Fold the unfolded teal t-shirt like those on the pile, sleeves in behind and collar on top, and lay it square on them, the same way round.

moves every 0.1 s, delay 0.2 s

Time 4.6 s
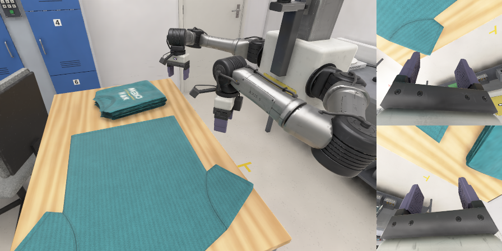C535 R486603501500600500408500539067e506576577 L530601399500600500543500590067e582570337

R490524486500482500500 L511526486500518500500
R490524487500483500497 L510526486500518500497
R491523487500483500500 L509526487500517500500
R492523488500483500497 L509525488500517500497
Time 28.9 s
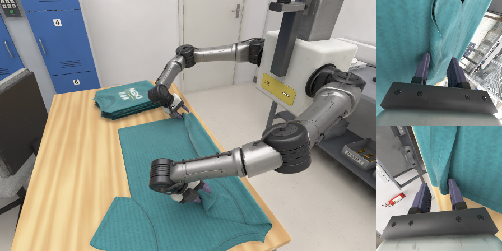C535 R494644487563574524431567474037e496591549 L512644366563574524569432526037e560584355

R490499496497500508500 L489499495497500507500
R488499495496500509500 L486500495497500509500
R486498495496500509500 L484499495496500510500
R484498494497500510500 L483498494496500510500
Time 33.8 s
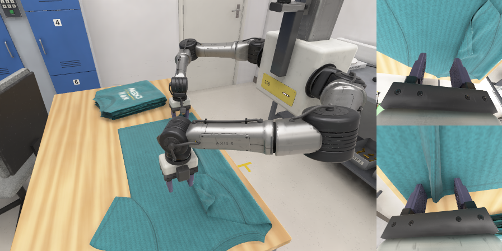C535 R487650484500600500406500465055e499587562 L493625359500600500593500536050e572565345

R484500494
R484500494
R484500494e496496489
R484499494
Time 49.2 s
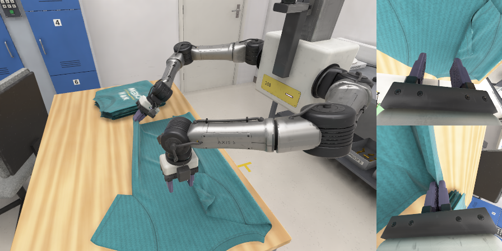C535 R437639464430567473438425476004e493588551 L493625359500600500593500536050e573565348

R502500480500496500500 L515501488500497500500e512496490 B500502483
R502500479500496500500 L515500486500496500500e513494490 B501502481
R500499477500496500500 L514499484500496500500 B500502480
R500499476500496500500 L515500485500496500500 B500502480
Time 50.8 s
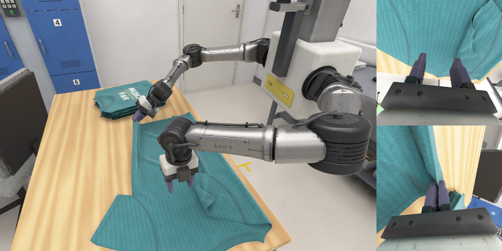C535 R438638463431567474437426476004e506589546 L494625359500600500593500536050e571563334

R500499470500495500500 L518499480500495500500 B499503474
R501500470500495500500 L520500480500495500500 B499503474
R502501469500495501500 L521501480500494500500 B499503474
R501500469499495501500e496498477 L520500480500494500500e523500487 B499503474
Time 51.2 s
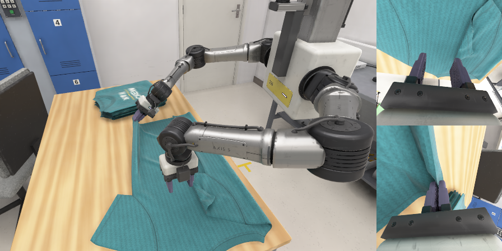C535 R437639463431567474437426476004e511590544 L494625359500600500593500536050e569565331

R500499470500495500500e496497477 L519500481500495500500e523500487 B500503473
R500499470500494500500e497499477 L519500481500495500500e523501488 B500503473
R500500470500495500500 L519500480500495500500 B499503474
R502501471500495500500 L520500480500495500500 B498503475
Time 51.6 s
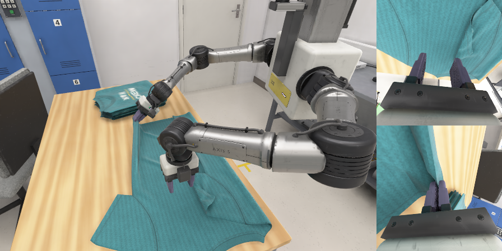C535 R437638463431567473438426476004e515590541 L493625359500600500593500536050e568565329

R502501471500495500500 L520501481500495500500 B499503475
R501500471500495501500 L518500481500495500500 B499503475
R499498471500495501500 L516499482500495500500 B499502476
R500499472500495500500 L517500482500495500500 B499502476
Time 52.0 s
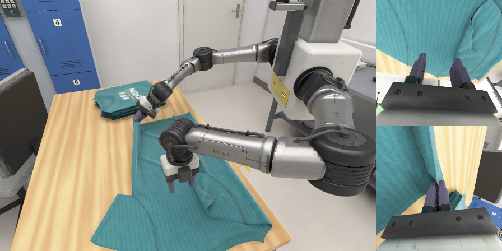C535 R438639463431567474437426476004e520591538 L494625358500600500593500536050e568567326

R501500473499495500500 L518501483500495499500 B499502476
R500500474499496500500 L517500482500496500500 B499503477
R500500474500496500500 L516499483500496500500 B499503478
R499500474500496501500e498497478 L515499483500496500500 B499502479
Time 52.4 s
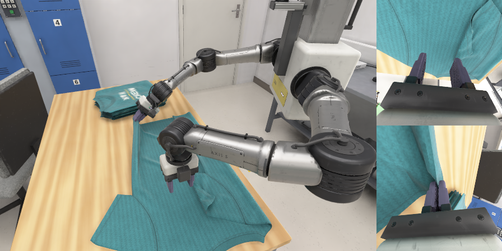C535 R438639464431567473437426476004e524592535 L494625359500600500593500536050e567570324

R500500476500496501500e499497481 L515500484500496500500 B499502479
R500499478500496500500 L515501486500496500500 B499502480
R500500478500496500500 L513500486500496500500 B499502481
R500500478500496500500 L513500486500496500500 B499502482
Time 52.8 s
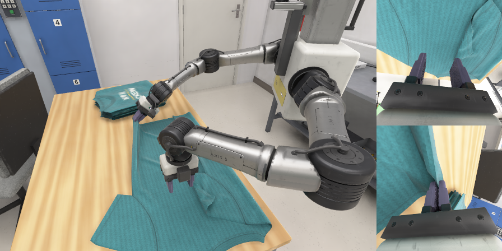C535 R437639464431567473437426476004e528591531 L494625359500600500593500536050e567573323

R500500479500497500500 L512500486500496500500 B499502483
R500499481500497500500 L512500487500497500500 B499501484
R500500483500497501500 L511500488500497500500 B499501485
R500500484500497501500 L510501489500497500500 B499501485
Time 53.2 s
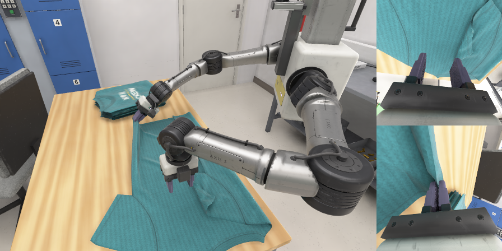C535 R437639463431567474437426476004e531592527 L494625359500600500593500536050e567576322

R499500484500497500500 L509500490500497500500 B499502486
R499500485500497500500 L509500491 B499502488
R499500487 L508500491500498500500 B499501489
R501500488500498500500 L507500492500498499500 B499500490
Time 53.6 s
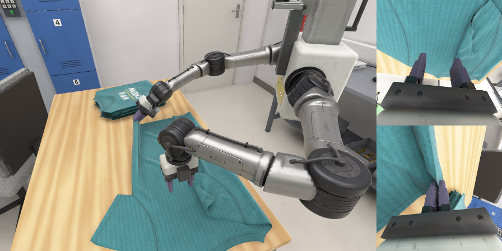C535 R437638464431567473438426476004e534593524 L493625359499600500593500536050e567578322

R501500491 L506500494500498499500 B500501491
R500500492500498500500 L505500495 B500501492
R498499491 L503499494500499501500 B499500494
R499500493 L504500495500499500500 B499500495
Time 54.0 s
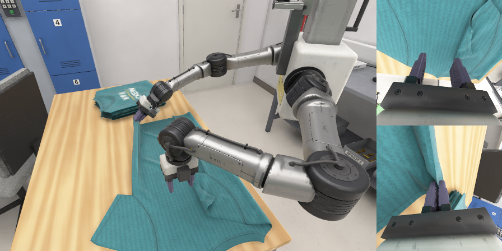C535 R437639464431567474437426476004e535593522 L493625359500600500593500536050e566579322

R501501496 L505501497500499500500 B500501496
R499500497499499501500 B500501497
L499499499
L500500500
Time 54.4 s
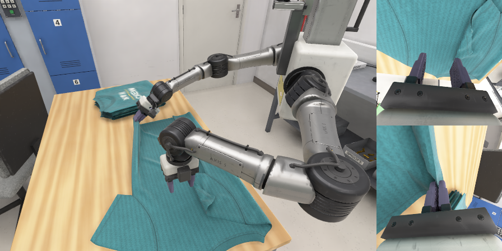C535 R437639464430567474438426476004e536593520 L494625359500600500593500536050e567580322

hold
hold
hold
L492500497
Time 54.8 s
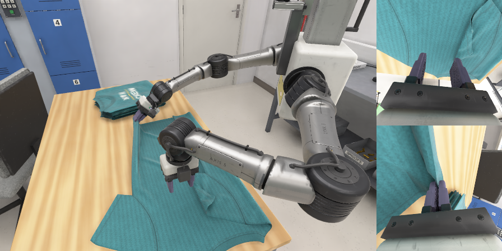C535 R438639464430567473438425476004e536594521 L494625359500600500593500536050e567580322

L484500494
L478501492
L475501492
L473502491
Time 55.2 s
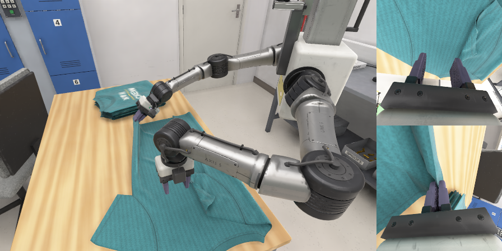C535 R437639464430567473438425476004e536594521 L488625357500600500593500536050e563578323

L472503490
L471504489
L470505489
L469506489
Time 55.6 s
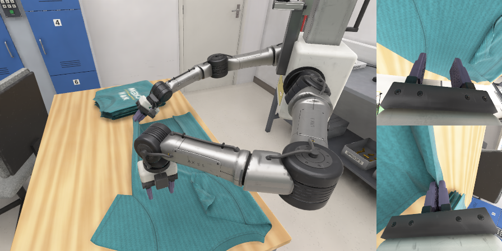C535 R437639464430567473438425476004e536594521 L477626352500600500593500536050e554575327

L469507489
L469507489
L470508490
L471509491e475496519
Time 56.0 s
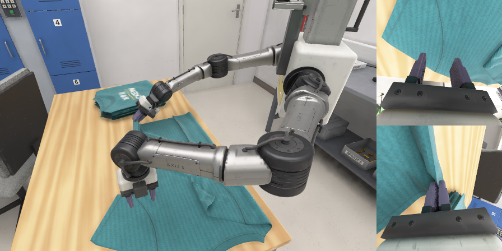C535 R437639464430567473438425476004e536594521 L464629348500600501593500536050e544573333

L472510491e474496521
L474512491e476501521
L477515492
L480517493
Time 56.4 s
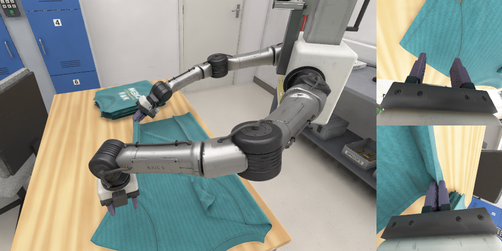C535 R437639464430567473438425476004e536593521 L452633344500600500593500536050e533573341

L482518494
L484517495
L487514496
L493508498
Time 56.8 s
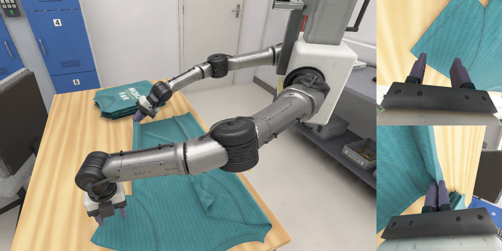C535 R437639464430567473438425476004e536593521 L445640341500600500593500536050e524577350

L498503499
hold
hold
hold
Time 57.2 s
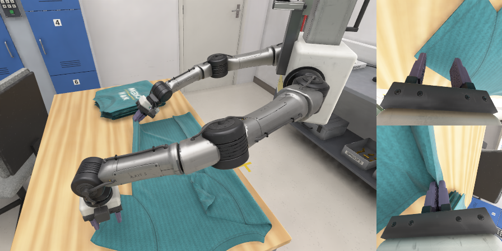C535 R437639463430567473438425476004e536593521 L443643341500600500593500536050e522579353

L499501500500505500500
L498502499500509500500
L498504499500513500500
L498505499500515500500
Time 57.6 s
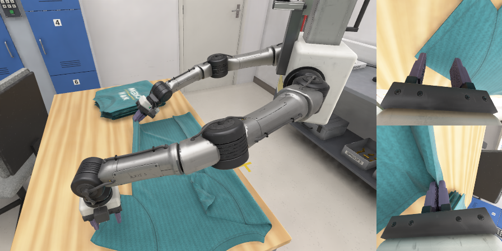C535 R437639464430567473438425476004e536593521 L442643341500600500595500530050e521580354

L498506499500516500500
L498506498500517500497
L498507499500519500497
L498507499499519500500
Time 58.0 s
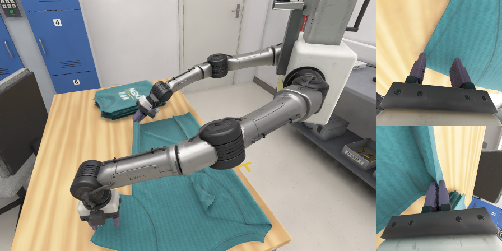C535 R437639464430567473438425476004e536593521 L442645340500600500600500507050e520582355

L498508499499517500500
L499508499500514500500
L499508500
L499507500
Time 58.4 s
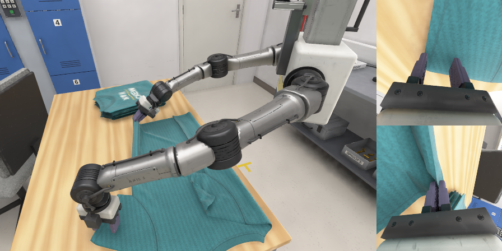C535 R437639464430567473438425476004e536593521 L441648340500600500598500483047e519585358

L499507500
L500506500500500500500
L500504500
hold
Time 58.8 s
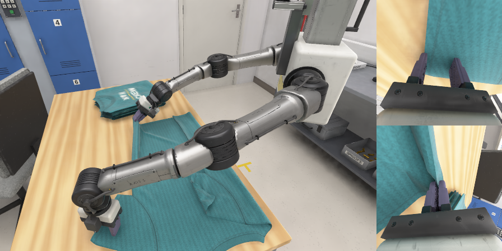C535 R437639464430567473438425476004e536593521 L441651340500600500598500481047e518587359

hold
hold
L500501500500500500496
hold
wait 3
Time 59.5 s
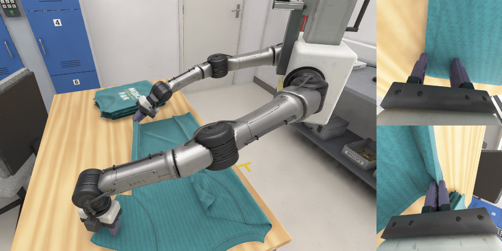C535 R437639464430567473438425476004e536594521 L440651339500600500598500481043e518587359

hold
L501501500500500500496
L502501500
L503501500500500500496
hold
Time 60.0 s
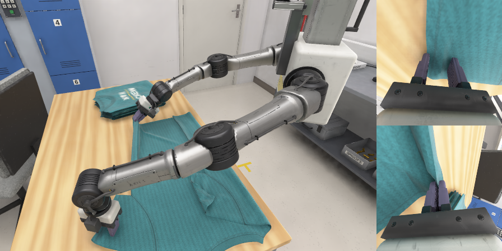C535 R437639464430567473438425476004e536593521 L441651339500600500598500481039e518587359

L503501500500500500496
L503501500
L503501499500500500496
Le501496499
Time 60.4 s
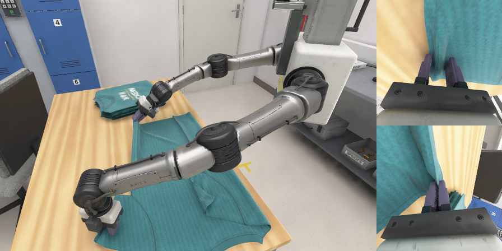C535 R437639464430567473438425476004e536593521 L442651339500600500598500480031e519586357

L502501500500500500496
L503501500
L503501499500500499496
L503501499
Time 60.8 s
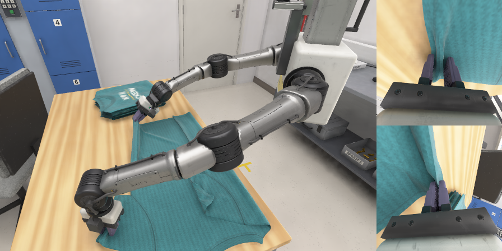C535 R437639463430567473438425476004e536594521 L442651339499600500598501480023e520585356

L502501500500500500496
L503501500
L503501500500500500496
L503501499
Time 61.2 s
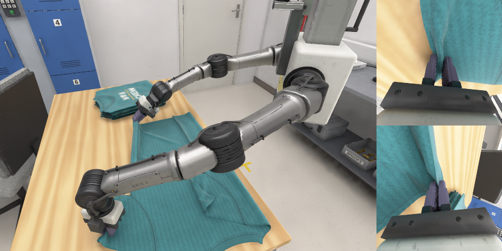C535 R437639464430567473438425476004e536594521 L443651339500600500598501481015e521584355

L503501500500500500497
L503501500
L503501499500500500497
hold
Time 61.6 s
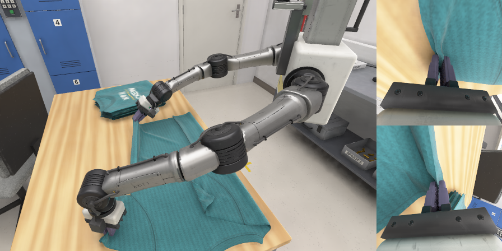C535 R437639464430567473438425476004e536594521 L444651339499600500598501480008e522584353

L502501500
L503501500
hold
L503501499
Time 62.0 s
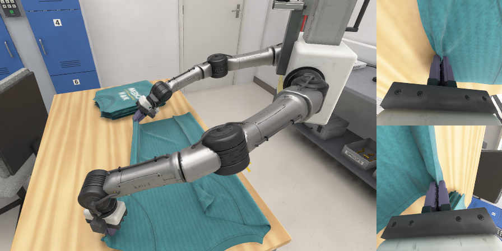C535 R437639464430567473438425476004e536594521 L445651339499600500598501480004e523583352

hold
hold
hold
L501495500
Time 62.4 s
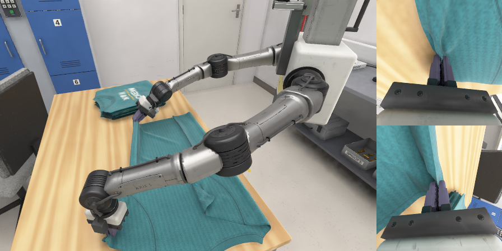C535 R437639464430567473438425476004e536594521 L445651338499600500598501480004e523583351

L502489500500499499500
L503484499500498500500
L502483500500498500500
L503482500500498500500
L504482501500498500500
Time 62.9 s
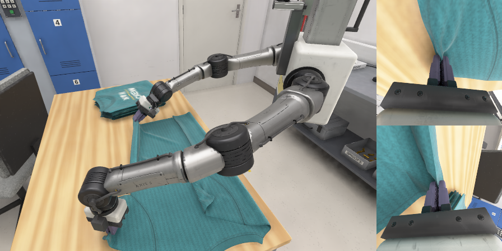C535 R437639464430567473438425476004e536594521 L446647338500600500598500482004e525580349

L505481500500498500500
R500500500500501500500 L506481501500498500500
L507480501500497501500
R500499499501500500500 L509480502499495502500
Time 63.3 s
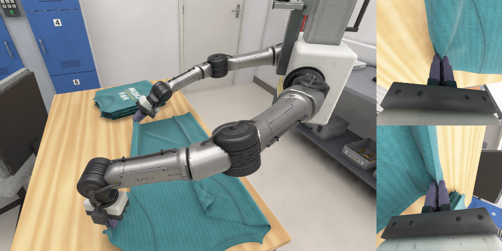C535 R437639464430567473438425476004e536593521 L448639338500600500599500485004e529577345

L511479502499495503500e516487485
R501500500500500499500 L512479504499495503500e518489485
R501500501 L514479505499494503500
L516480505499494503500
